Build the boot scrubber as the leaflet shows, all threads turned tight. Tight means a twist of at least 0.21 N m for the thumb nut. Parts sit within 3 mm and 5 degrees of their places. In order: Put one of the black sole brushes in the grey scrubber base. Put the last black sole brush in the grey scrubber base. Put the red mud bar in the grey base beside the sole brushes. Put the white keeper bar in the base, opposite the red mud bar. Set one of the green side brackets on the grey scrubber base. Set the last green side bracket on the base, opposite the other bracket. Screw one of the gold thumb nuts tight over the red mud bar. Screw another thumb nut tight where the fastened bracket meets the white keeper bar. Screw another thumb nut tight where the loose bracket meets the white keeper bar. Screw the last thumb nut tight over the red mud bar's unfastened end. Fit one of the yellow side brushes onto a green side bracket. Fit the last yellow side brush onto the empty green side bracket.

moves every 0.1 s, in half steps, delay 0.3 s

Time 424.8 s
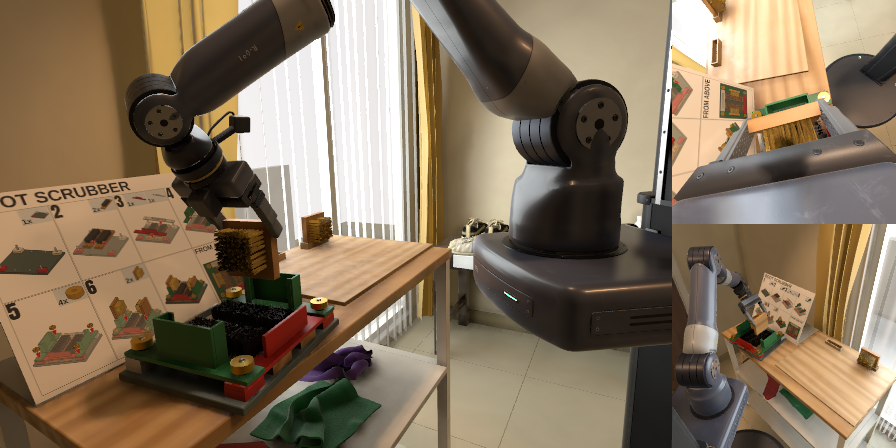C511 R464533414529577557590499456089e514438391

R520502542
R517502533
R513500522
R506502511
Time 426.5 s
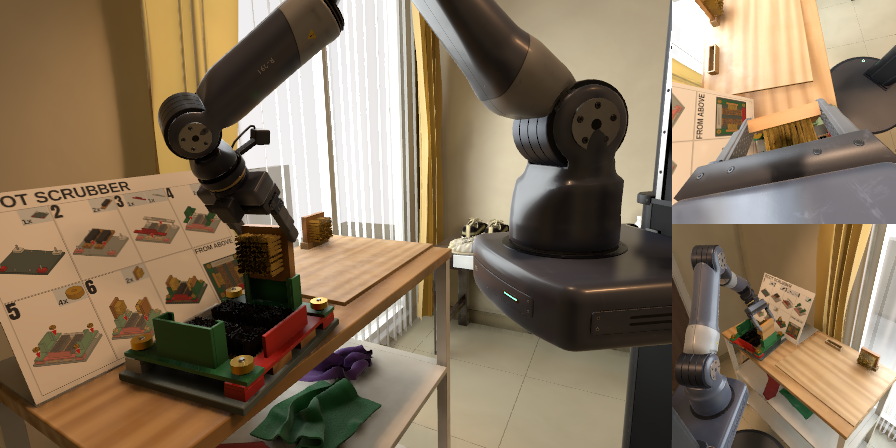C511 R469539424528577557590499456089e514437396

R502530500
R502522500
R502512500
R502504500
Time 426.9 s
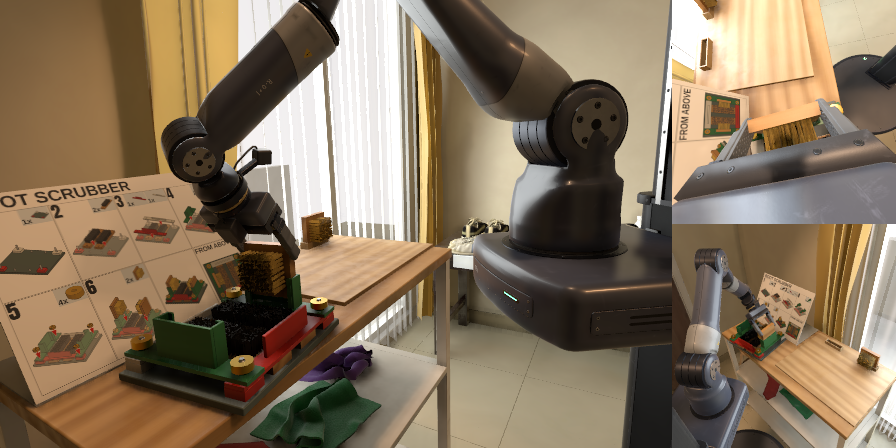C511 R469547424529577557590499456089e510442396

hold
hold
R502502502498500500515
hold
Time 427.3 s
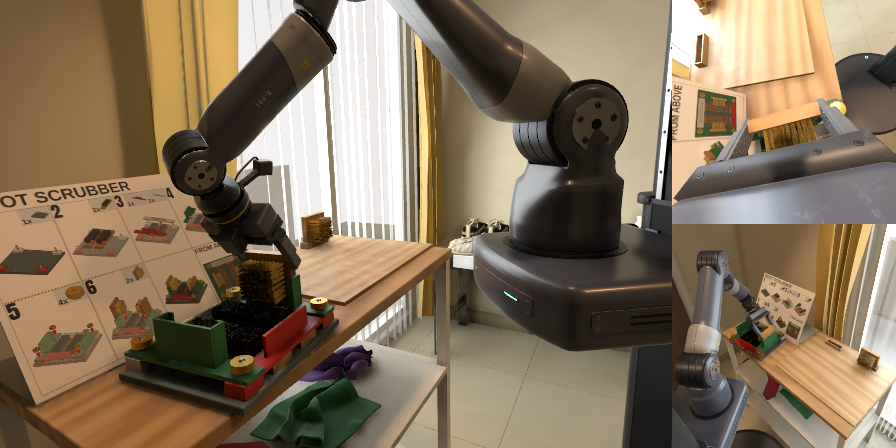C511 R469550424529577557590499456089e509442395

hold
hold
R502498500
hold
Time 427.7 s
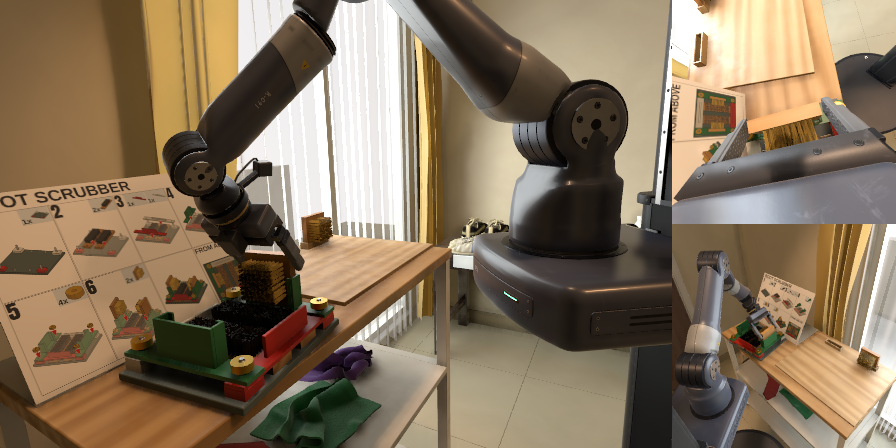C511 R469550424529577557590499456104e509443396

hold
hold
hold
R502500498
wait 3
R497486493
R492472487502500500497
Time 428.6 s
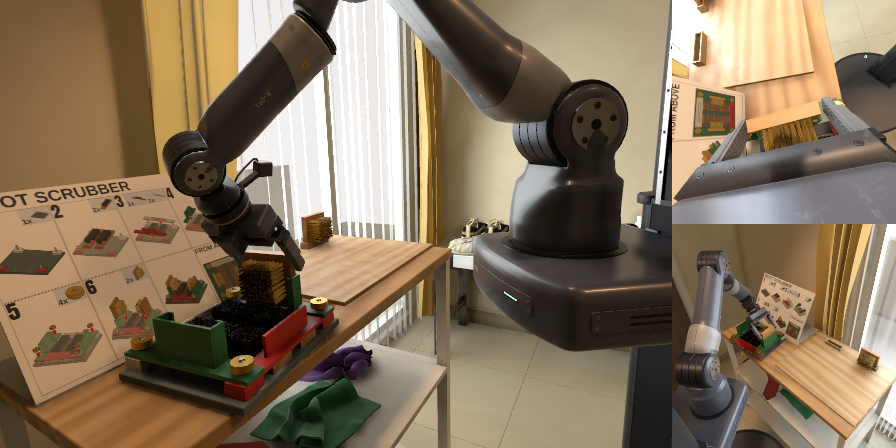C511 R469550423529577556590499456104e509443395

R486452496
R483440516500500500492
R487442555500502500500
R492452588500504500492
R500468605500504500500
